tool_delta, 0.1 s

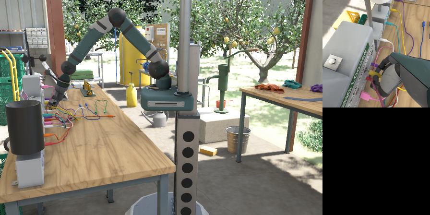R -576 389 1431, -29 70 -65, -23 61 76, 0, tips 16 37 106, 19 57 108, 7 44 63. Base. Camera 482, 0 25 97, 100 -1 0

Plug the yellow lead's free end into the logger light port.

R505499497500500500501t506529478i506473478m500500500 B500500500
